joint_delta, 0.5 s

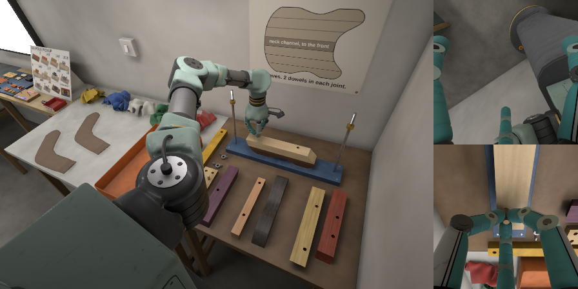R joints 92 47 118 70 57 75 -24, 199 -747 116, 0 0 -100, 36 93 0, 4, tips 0 -10 145, 9 5 145, -9 5 146. L joints 129 40 -82 112 -100 137 -61, 340 176 532, 0 0 -100, 0 -100 0, 142, tips 0 82 147, 71 -41 147, -71 -41 147. Torso joints 473. Base. Camera -165 -105 787, 49 -52 -70, -80 -59 -11

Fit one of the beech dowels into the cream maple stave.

R483504516490508493505502t500498500i502501500m498500500 B500500500
